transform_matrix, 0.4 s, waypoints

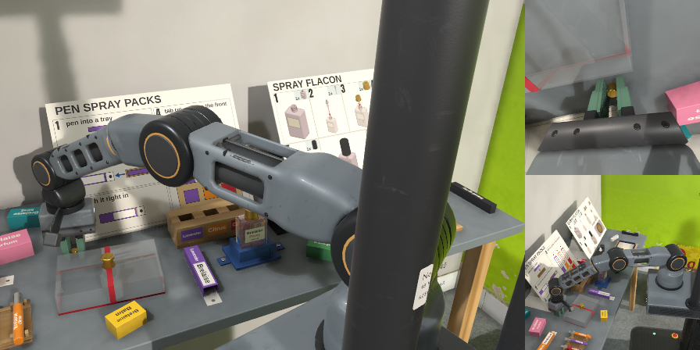R 649 224 14, 1 0 -100, 33 94 0, 15. Base. Camera -219 390 586, 72 -53 -44, -58 -81 1
matrix: -0.944 0.331 0.006 0.649 0.331 0.944 0.002 0.224 -0.006 0.004 -1.000 0.014; gripper: 0.015
base: 0.000 0.000 0.000

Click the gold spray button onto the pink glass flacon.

matrix: -0.944 0.331 0.008 0.649 0.331 0.944 0.002 0.224 -0.007 0.005 -1.000 0.023; gripper: 0.000
